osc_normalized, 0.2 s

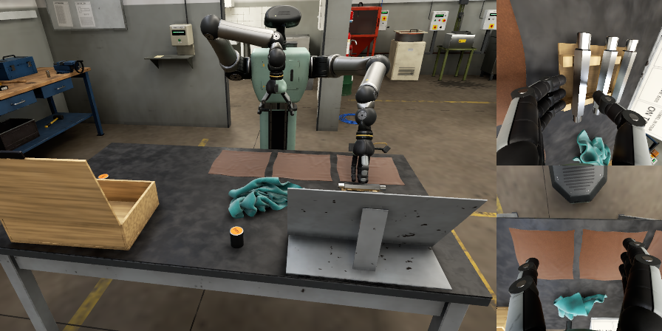R 411 -22 214, 0 0 -100, 0 100 0, 126, tips 0 -75 145, 23 74 147, 0 74 147, -23 74 147. L 762 297 60, 44 -5 -89, 89 -9 45, 42, tips 0 31 145, 23 -29 147, 0 -29 147, -23 -29 147. Base. Camera 1820 -47 666, -88 -7 -46, -6 100 -3

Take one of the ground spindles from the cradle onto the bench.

[0.000, 0.000, 0.000, 0.000, 0.000, 0.000, -1.00, 0.000, 0.000, 0.000, 0.000, 0.000, 0.000, 0.000, 0.000, 0.000, 0.000, 0.000, 0.000, 0.028, -0.002, -0.053, 0.000, 0.000, 0.000, 0.33, 0.000, 0.000, 0.000, 0.000, 0.000, 0.000, 0.000, 0.000, 0.000, 0.000, 0.000, 0.000, 0.000, 0.000, 0.000]
